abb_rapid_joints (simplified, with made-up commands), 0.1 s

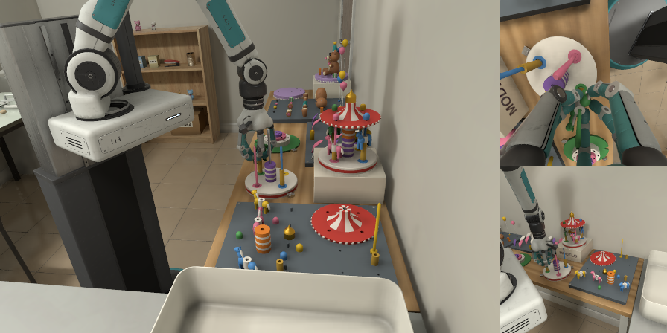R joints -51 26 129 -3 27 -92, 313 304 72, 1 -3 -100, -82 57 -2, 21, tips 0 -15 147, 23 -7 146, 10 14 146, -12 19 146, -20 -8 146. Torso joints 722. Base. Camera 908 -453 533, -56 68 -46, 79 61 -7
MoveAbsJ [-50.9,25.7,128.6,-3.0,26.8,-91.6], v10, fine, tool0;
g_MoveTo 20.5;
Set_thumb [0.0,-15.2,146.7];
Set_index [22.6,-6.9,146.2];
Set_middle [9.7,13.9,146.4];
Set_ring [-11.8,19.3,146.2];
Set_little [-20.5,-7.6,146.3];
Set_torso [721.7];
Set_base [0.0,0.0,0.0];

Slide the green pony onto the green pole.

MoveAbsJ [-51.0,26.0,128.6,-3.0,26.6,-91.6], v20, fine, tool0;
g_MoveTo 22.0;
Set_thumb [0.0,-16.2,146.7];
Set_index [23.0,-6.7,146.0];
Set_middle [10.4,14.3,146.3];
Set_ring [-12.9,19.6,146.1];
Set_little [-20.7,-7.0,146.2];
Set_base [-0.2,0.1,0.0];
